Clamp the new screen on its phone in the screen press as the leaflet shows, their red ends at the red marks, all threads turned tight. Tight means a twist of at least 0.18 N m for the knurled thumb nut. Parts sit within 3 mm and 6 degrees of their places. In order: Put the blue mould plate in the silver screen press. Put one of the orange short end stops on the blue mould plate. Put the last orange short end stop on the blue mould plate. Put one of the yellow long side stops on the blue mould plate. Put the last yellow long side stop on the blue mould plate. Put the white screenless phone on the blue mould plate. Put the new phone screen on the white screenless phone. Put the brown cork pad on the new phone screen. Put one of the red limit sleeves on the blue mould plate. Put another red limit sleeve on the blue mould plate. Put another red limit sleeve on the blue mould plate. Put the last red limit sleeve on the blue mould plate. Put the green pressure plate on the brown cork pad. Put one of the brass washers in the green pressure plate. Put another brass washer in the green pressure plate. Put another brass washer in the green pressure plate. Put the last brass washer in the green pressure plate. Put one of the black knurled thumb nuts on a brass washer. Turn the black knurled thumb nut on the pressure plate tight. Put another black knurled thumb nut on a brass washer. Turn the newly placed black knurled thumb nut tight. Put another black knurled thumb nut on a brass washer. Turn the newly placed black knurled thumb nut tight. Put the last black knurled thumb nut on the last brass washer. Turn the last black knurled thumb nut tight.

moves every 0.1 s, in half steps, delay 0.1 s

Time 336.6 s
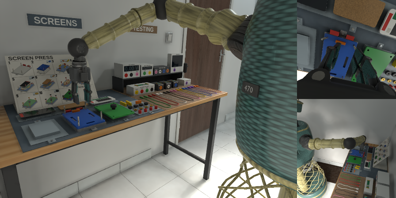C517 R423567465500600500576500565043e519459522

R588508573e607558573
R581510568502504499500e604570565
R575512561e599582556
R567512554500502497500e595596547
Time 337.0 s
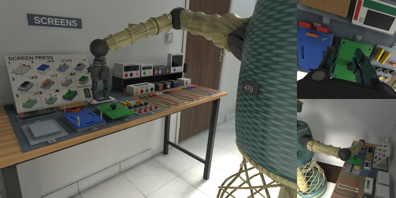C517 R443568482499600500578501562043e543471537

R556512547500504497500
R550512542
R547510539502502499500e576628518
R555512543502502499500e582624509
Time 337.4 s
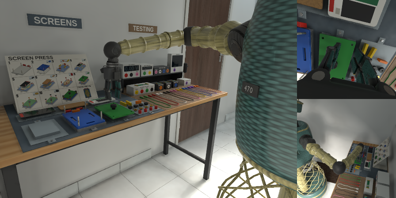C517 R455570492499600499579501561043e563495545

R564512554502504499500e584612499
R568512558
R571512559503504500500
R572514560
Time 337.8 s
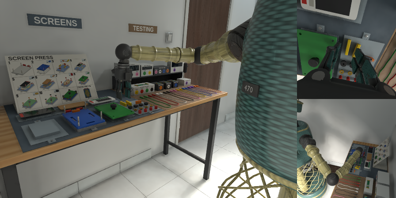C517 R469573503499600499580502559043e582522545

R563512552503504497500
R548510541
R531506526
R520504515
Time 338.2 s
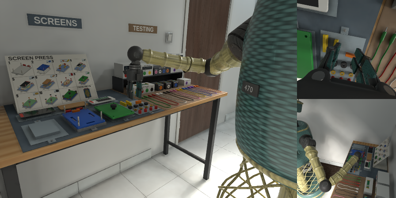C517 R483576514499600499582501557043e599537541

R509500505e511494501
hold
hold
R502500499
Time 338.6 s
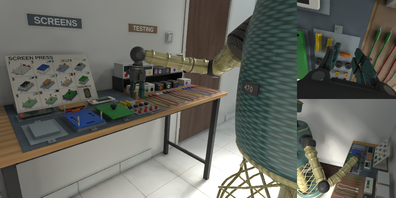C517 R485576516500600500582500557043e602537541

hold
hold
hold
R500504500500502500503
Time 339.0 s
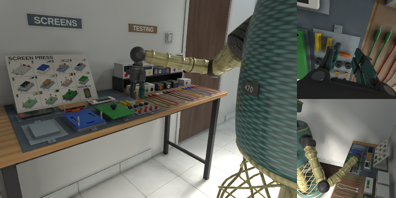C517 R485576516500600500582500557043e602537541

R500510500
R502516499
R502520499
R500516500
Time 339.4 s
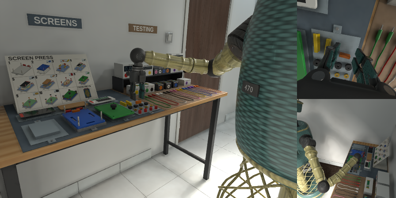C517 R485579517500600500582500557046e602537541

R499508498
R500502497
hold
hold
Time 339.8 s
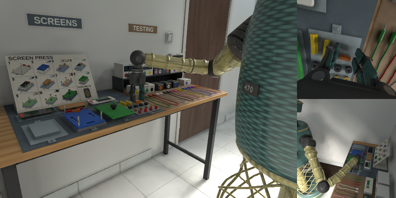C517 R485581517500600500582500557046e602537541

hold
R500500500500502500478
hold
R500498497500500500500
R500498497
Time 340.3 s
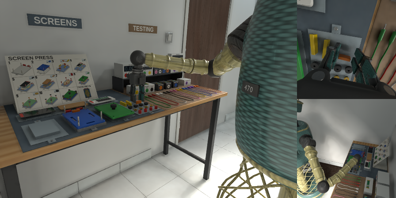C517 R485581517500600500583500556035e602537541

R499496498
R499484496
R494470487
R478464456500498500500e462478510
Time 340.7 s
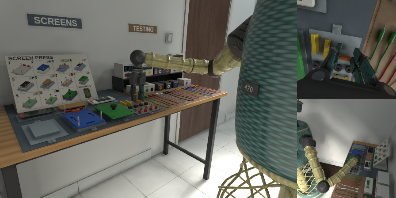C517 R485580516500600500583500556034e602537541

R458462426500496500500e431456517
R445466403500496500500e411430520
R443470394500496500500
R448474398498494501500
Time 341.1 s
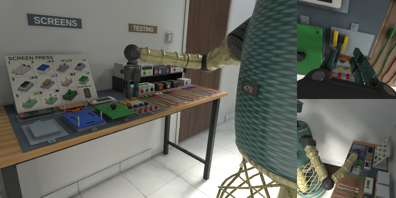C517 R477573503500600500582500558034e589527544

R452478405
R454482411497496500500
R455486418
R457492424498496501500e410384475
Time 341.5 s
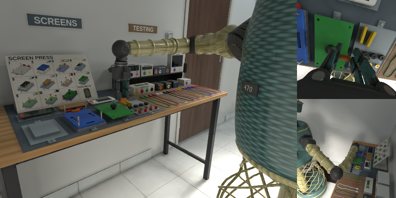C517 R467568485500600501580499560034e566500546

R458492423e406388463
R455492418497496503500
R450492412
R445490403498496501500
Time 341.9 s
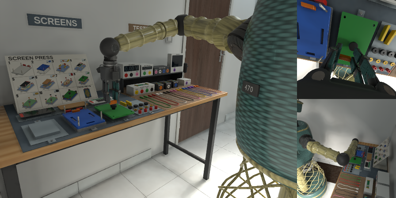C517 R456566465500600501578499562034e544474538

R442490393498494501500e385430418
R448506401e398442418
R457524421498498501500
R471536449498498501500
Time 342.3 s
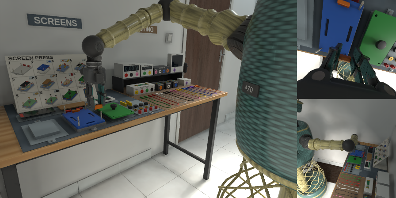C517 R443565445500600501576499565034e520458522

R483546470
R492540483
R495526491498498501500
R497510497
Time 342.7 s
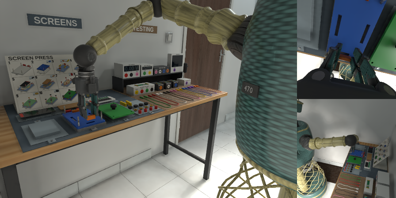C517 R439573437500600501576499565034e509456513

R502504499
R502500499
hold
hold
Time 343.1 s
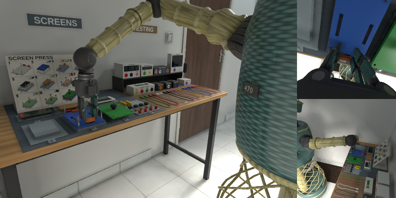C517 R439576436500600500575500566034e509457513

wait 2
R500500500
R500502500
R500504500
R500506500
R500506500e497512503
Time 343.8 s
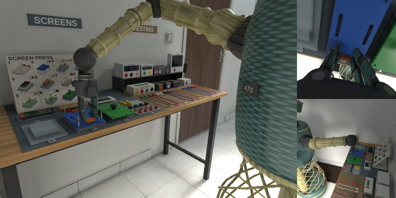C517 R439576437500600500575500566034e508457513

R500508500e497510503
R500508500
R502510499
R500508497
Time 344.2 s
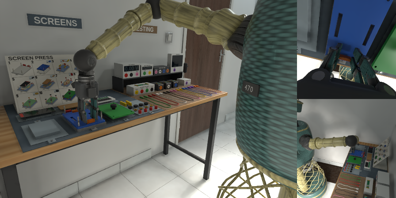C517 R439578437500600500575500566034e508458513

hold
hold
R500500500500500500510
R500500500500500500508
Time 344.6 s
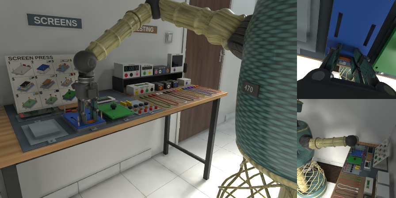C517 R438579437500600500575500566034e507459513

hold
R502498499
hold
R500486500
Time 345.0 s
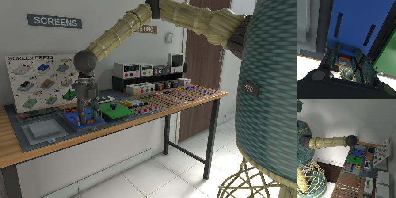C517 R438579437500600500575500566043e507459513

R501470502
R507450515
R515438534e551494538
R526454564e572514557
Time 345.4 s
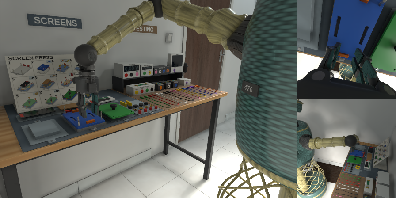C517 R439571439500600500575500566043e511456515

R536484589e584536569
R540504604e592552572
R540508607e598558570
R541508605e602572566
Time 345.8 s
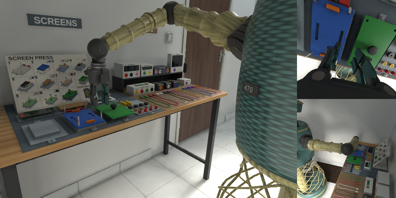C517 R446567456499600499575501566043e530463529

R543508604e606588561
R541510598e600600550
R535508588502498499500e590608538
R534510583
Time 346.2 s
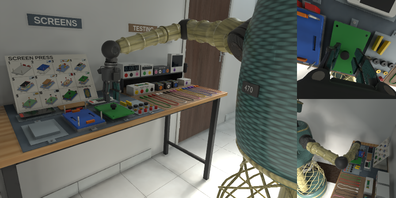C517 R456569480499600499575501566043e553482542

R534516580
R533524579
R527526568504500499500
R520522551
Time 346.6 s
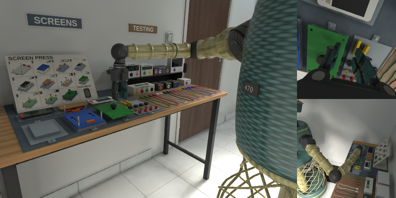C517 R464573497499600498574502567043e573511546

R514514533
R508506517
R504502505
hold
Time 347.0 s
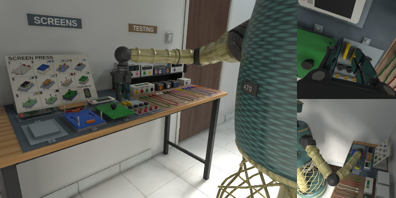C517 R466576504500600499574501567043e579520545

hold
hold
hold
hold
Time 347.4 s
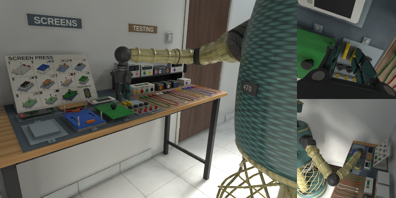C517 R466576504500600500574500567043e579520545

hold
hold
hold
hold
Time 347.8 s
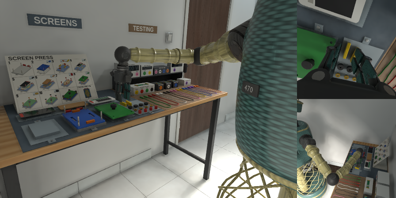C517 R466576503500600500574500567043e579520545

R500502503
R498500501
hold
hold
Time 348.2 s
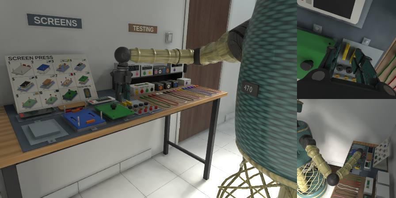C517 R466577504500600500574500567043e579520545

R500500497500500500474
R500504497
R500506497
R500508500500502500500
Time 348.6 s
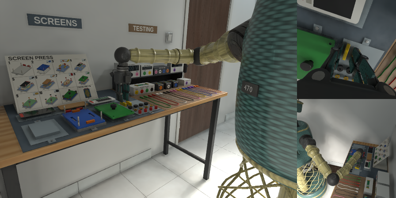C517 R466577504500600500574500567018e579520545

R500514500
R500518500
R500516500
R502510499
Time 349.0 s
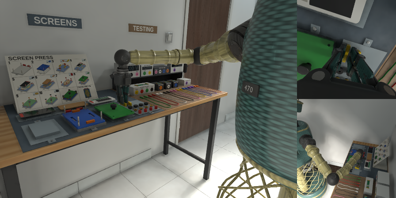C517 R466580504500600500575500566017e579520546

hold
hold
hold
hold
hold
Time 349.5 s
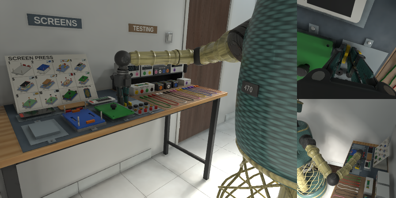C517 R466581504500600500575500566017e579520546

hold
R500498497
R501496494
hold
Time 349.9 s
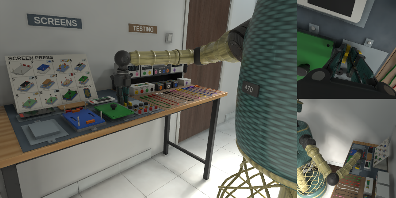C517 R466581504500600500575500566017e579520546

hold
hold
R500498500500500500483
hold
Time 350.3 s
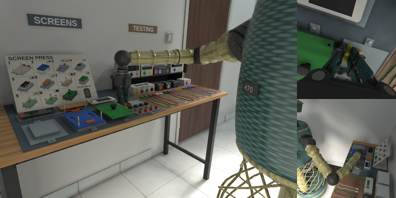C517 R466581504500600500575500566017e579520546

hold
hold
R500494497
R499480496
R490466485
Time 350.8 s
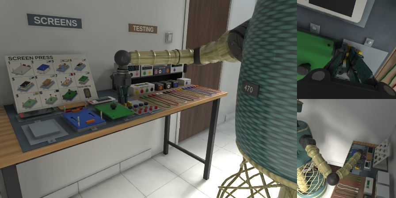C517 R466581504500600500575500566009e579520546

R473458460
R458456439
R455462431
R456468433
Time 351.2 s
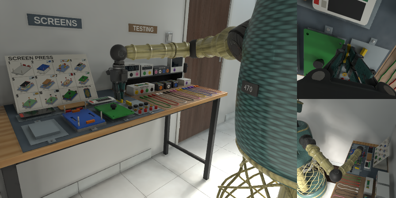C517 R460573497500600500575500566009e569505546

R458476431
R452486425e410396462
R446496420
R441506414
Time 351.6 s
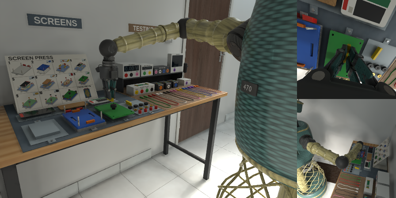C517 R452568485500600500575499566009e550477541

R436514411
R434518409e391458429
R433522410
R439522415
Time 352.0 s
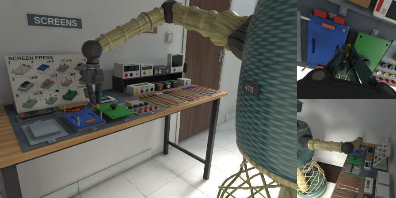C517 R436570463501600501575499566009e525462526

R447516422
R456512433e440496448
R467510450e456504461
R475510466
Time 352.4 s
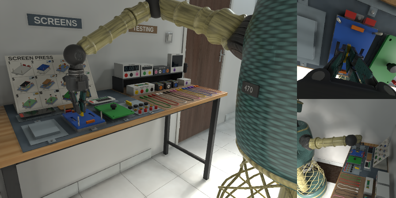C517 R424574447500600501575499566009e506458511

R484506480
R493500488
hold
R502500499
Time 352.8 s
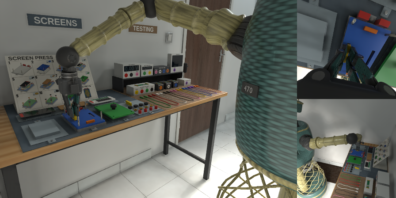C517 R420576442500600500575500566009e501458507

hold
hold
hold
hold
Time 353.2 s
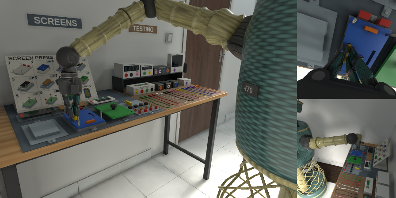C517 R420576442500600500575500566009e501458507

hold
R500500500
R498502501
R500506500
R499508498
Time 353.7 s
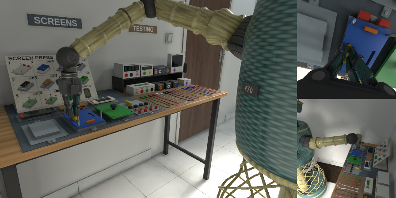C517 R420576442500600500575500566009e501458507

R499510498
R502510499
R502508499
hold
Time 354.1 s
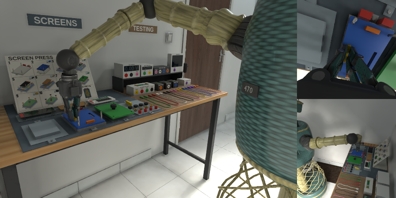C517 R420578442500600500575500566009e500459506

hold
R500504500500500500510
R500504500500500500508
hold
